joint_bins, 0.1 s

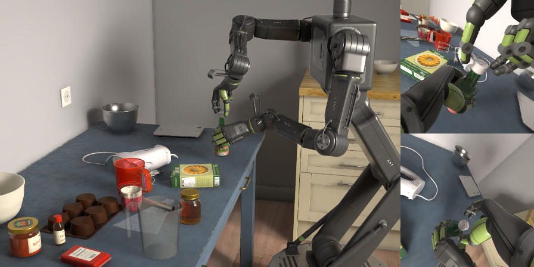R joints 95 1 -110 89 79 -103 151, 455 -21 207, -1 0 -100, 43 -90 0, 47, tips 15 15 124, 24 78 126, 6 77 125, -10 40 66, -22 39 60. L joints 10 14 -54 103 -37 -54 131, 468 -31 107, 53 -68 -51, -79 -62 -1, 32, tips 15 -19 124, 22 -63 125, 3 -70 125, -13 -74 121, -28 -70 109. Torso joints 453. Camera 588 2037 753, -2 -96 -29, -100 3 -1

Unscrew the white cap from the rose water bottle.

127 127 128 127 128 128 128 105 128 129 128 128 127 128 128 127 128 128 128 128 128 128 128 128 128 128 128 128 128 128 47 128 128 128 128 128 128 128 128 128 128 128 128 128 128 128 128
